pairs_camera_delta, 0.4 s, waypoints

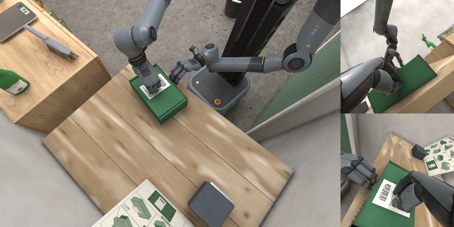R -69 -131 749, 2 16 99, 50 85 -15, 10, tips 16 33 123, 25 59 125, 6 60 124, -14 60 121. L 12 -160 809, -63 68 37, 46 -6 89, 0, tips 16 -42 123, 24 -53 125, 6 -53 124, -13 -52 121. Base. Camera 754, -2 -34 -94

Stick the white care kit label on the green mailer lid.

R: position x=+7 y=-5 z=+12 rotation rx=+0.8 ry=-0.1 rz=+0.0 grip=+8 thumb thumb_x=+0 thumb_y=+0 thumb_z=+0 index index_x=+0 index_y=+2 index_z=+0 middle middle_x=+0 middle_y=+14 middle_z=+6 ring ring_x=+0 ring_y=+0 ring_z=+0 | L: position x=-2 y=+1 z=+1 rotation rx=+0.1 ry=+0.1 rz=+0.0 grip=+1 thumb thumb_x=+0 thumb_y=-3 thumb_z=-1 index index_x=+0 index_y=+1 index_z=+0 middle middle_x=+0 middle_y=+0 middle_z=+0 ring ring_x=+0 ring_y=+0 ring_z=+0 | base forward=+0 left=+0 turn_left=+0.0
